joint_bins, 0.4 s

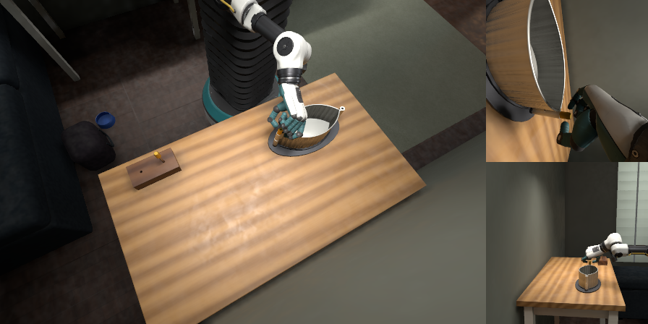R joints 17 7 75 -35 -52 -2, 548 -405 95, 3 -68 -73, 100 1 3, 16, tips 17 25 106, 17 68 108, 6 44 72, -10 41 62, -22 40 56. Torso joints 432. Base. Camera 702 -712 693, -24 27 -93, 68 74 3

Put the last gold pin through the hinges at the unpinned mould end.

129 123 144 130 113 117 44 128 128 128 128 128 128 128 128 128 128 128 131 129 128 131 128 128 128 128
